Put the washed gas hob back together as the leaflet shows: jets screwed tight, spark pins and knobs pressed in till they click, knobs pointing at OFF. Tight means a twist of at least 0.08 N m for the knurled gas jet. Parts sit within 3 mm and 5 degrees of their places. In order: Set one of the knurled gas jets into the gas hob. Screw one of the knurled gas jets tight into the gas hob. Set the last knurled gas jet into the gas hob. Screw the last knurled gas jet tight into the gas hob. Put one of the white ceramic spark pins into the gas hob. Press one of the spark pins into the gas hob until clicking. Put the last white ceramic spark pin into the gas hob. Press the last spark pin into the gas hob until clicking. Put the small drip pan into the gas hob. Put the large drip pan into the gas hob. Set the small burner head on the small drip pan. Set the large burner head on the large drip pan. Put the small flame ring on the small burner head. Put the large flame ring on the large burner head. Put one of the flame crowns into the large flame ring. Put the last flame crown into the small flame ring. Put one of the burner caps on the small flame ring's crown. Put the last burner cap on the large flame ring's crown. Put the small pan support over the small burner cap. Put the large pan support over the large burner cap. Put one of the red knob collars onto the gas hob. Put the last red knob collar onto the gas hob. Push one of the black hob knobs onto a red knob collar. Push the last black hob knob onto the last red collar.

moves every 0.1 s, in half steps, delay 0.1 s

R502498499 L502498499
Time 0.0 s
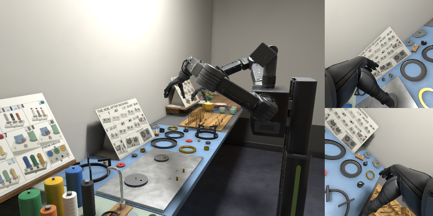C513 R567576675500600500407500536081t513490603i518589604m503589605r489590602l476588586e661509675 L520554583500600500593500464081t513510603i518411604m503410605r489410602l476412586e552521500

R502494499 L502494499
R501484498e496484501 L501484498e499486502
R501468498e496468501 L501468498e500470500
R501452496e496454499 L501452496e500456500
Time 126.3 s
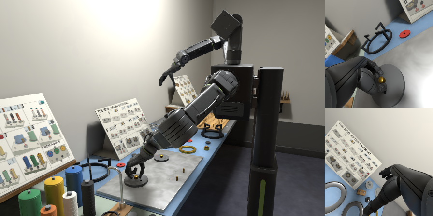C513 R510545641500600500407500536081t513490603i518589604m503589605r489590602l476588586e603476639 L473627496500600501600500494021t513478604i520444605m505444605r492467555l482467550e514552427

Lt500497501i500504500m500503501
Lt500496501i500506500m500504501
Lt500496500m500504500
Lt500494500i500506500m500506500
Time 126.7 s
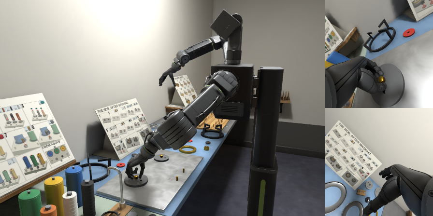C513 R510545640500600500407500536081t513490603i518589604m503589605r489590602l476588586e603476639 L473627496500600500600500498017t513476605i520447606m505446606r492467555l482467550e514553427

Lt500494500i500506500m500506500
Lt500500499i500501500m500505500
L502500499500512500500t500496499i499503499m500502499
L502500499500548500500t501488496i498506497m500505497r500499499l500500499e507470483
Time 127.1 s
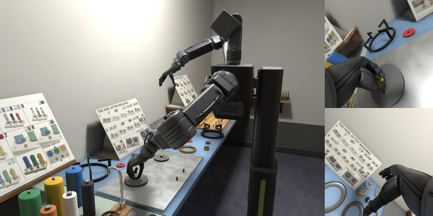C513 R510545641500600500407500536081t513490603i518589604m503589605r489590602l476588586e603476639 L473627496500600500600500497011t512474605i521450606m505451606r492467555l482467550e514553427

L502500499500588500500t502481493i498510496m500507495r500500497l500500498
L502500499500612500500t502479492i498511496m500509495
L502500499501616498500l500500498
L502498499501602498500t502481493m499509496r500500498l501500498
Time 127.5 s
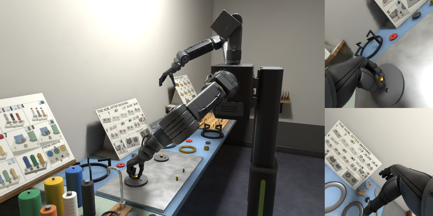C513 R510545640500600500407500536081t513490603i518589604m503589605r489590602l476588586e603476639 L473628496500600499586499448007t513471604i520452605m506451605r492467553l482467548e516545422

L502498501502586501500t502482493m499510496r500500498e485466502
L502498501502576501500r500500498l500500498
L501498498502572501500
L501498498500570500500r500500498l500500498
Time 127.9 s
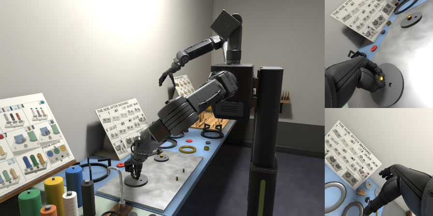C513 R510545640500600500407500536081t513490603i518589604m503589605r489590602l476588586e603475639 L474628496501600499546499411006t513470604i520452606m505451605r492467551l482467546e513539423

L500498500499568502500
L502498501502578501500
L502498501502594499500r500499498l500499499
L502498501502610499500
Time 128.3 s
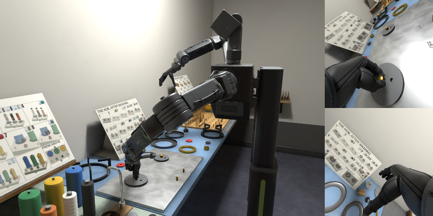C513 R510545641500600500407500536081t513490603i518589604m503589605r489590602l476588586e603475639 L473628496500600498510499401006t514470604i521451606m506451605r492467549l482467544e510540426

L502498501501620498500e446524562
L504498501500622500500
L504498501500622500500e439512579
L504498501498602499500
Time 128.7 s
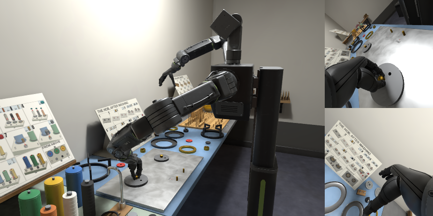C513 R510545640500600500407500536081t513490603i518589604m503589605r489590602l476588586e603475638 L473628496500600500444500417006t514470604i521452606m505451605r492466548l482466544e502544435

L502498501498564499500t500482493r500499499l500499499
hold
hold
hold
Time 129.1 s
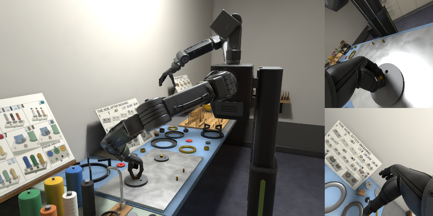C513 R510545641500600500407500536081t513490603i518589604m503589605r489590602l476588586e603475638 L473628496500600500413500451007t513471604i520452606m506451605r492465547l482465543e496545443

Lr499499500
Lt500490497i499506498m499505498r500499500
L504498499t500499500i500501500m500501500r501500500
L504498499500496500500t500501500i500499500m500499500r500501500
L502498499500494500500t500501500i500498500m501498500
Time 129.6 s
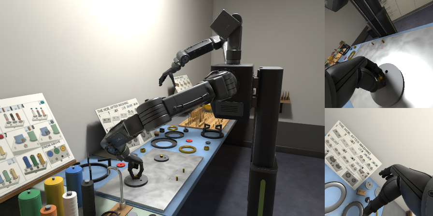C513 R510545641500600500407500536081t513490603i518589604m503589605r489590602l476588586e603475638 L473628496500600500413500451009t513472605i521451606m505451606r492465547l482465543e496545443

L502500499500474500500t500501500i500497500m500497500
L502500499500440500500t500502500i500497500m500497500
L502500499500406500500t500506500i499493500m500493500r500500502l500501501e538486444
L502498499500388500500i499495500m500495500r500501503l500502504
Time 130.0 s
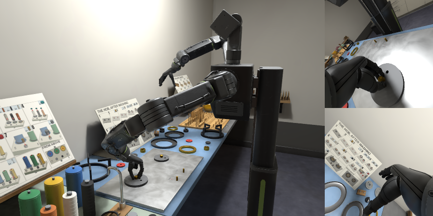C513 R510545641500600500407500536081t513490603i518589604m503589605r489590602l476588586e603475638 L473628496500600500421500438013t513474605i521449606m505448606r492465547l482465543e498545440

L501498498501380502500t500503500r500501506l500501503
L502498499501380502500t499500500l501502503
L502498499501388502500l501501504
L502498501502406501500r500500502e524474471
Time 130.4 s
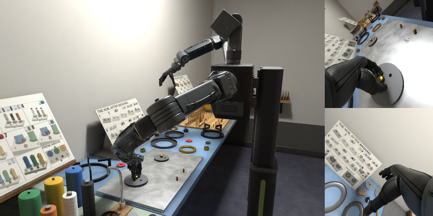C513 R510545640500600500407500536081t513490603i518589604m503589605r489590602l476588586e603475639 L473628495500600498480498402022t513479605i520444606m505444606r492467552l482466546e507541429

L502498501504422501500r500500502
L503498503504430501500
L505498503502432501500l500500501e528516481
L505498503502428501500
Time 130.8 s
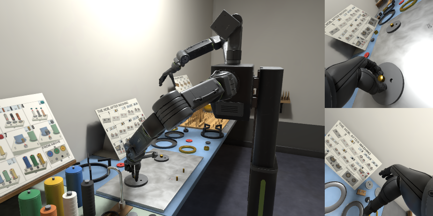C513 R510545641500600500407500536081t513490603i518589604m503589605r489590602l476588586e603476638 L473628495500600499538499407022t512478605i520444606m505444606r492467555l482467549e512538424

L501498498501424502500
L499498498501410502500
L496498499501396502500
L498496501499386504500
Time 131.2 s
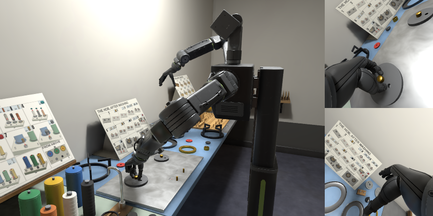C513 R510545640500600500407500536081t513490603i518589604m503589605r489590602l476588586e603476638 L474628496502600499577498436022t512478605i520444606m505444606r492467555l482467550e516544422

L498496501499382504500
L500496500499408504500
L500498500499448502500
L502500499
